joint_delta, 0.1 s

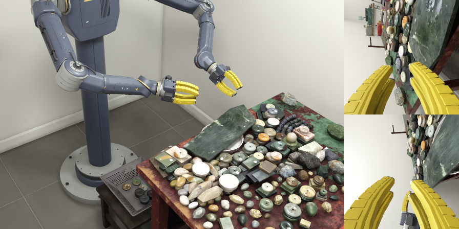R joints 74 20 -110 96 -24 -46 -131, 681 113 970, 70 70 -13, -22 3 -98, 29. L joints 51 57 -84 102 -2 -58 42, 700 394 884, 93 8 -36, -32 -29 -90, 29. Camera 1633 -980 1963, -56 56 -61, 68 73 5

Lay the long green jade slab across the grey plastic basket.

R478491495492606405465499 L497510478502434550469499
